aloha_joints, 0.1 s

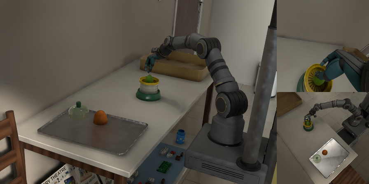R joints 39 41 0 66 23 36 -4, 576 -337 163, 22 25 -94, 73 -68 0, 12, tips 12 22 104, 13 57 105, 6 37 63. Torso joints 458. Base. Camera -130 1354 782, 38 -85 -38, -90 -43 6
[0.683, 0.710, -0.009, 1.159, 0.407, 0.631, -0.075, 0.15, 0.012, 0.022, 0.104, 0.013, 0.057, 0.105, 0.006, 0.037, 0.063, 0.458, 0.000, 0.000, 0.000]

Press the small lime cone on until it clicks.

[0.713, 0.756, -0.009, 1.139, 0.407, 0.612, -0.112, 0.15, 0.012, 0.022, 0.104, 0.013, 0.057, 0.105, 0.006, 0.037, 0.063, 0.458, 0.000, 0.000, 0.000]
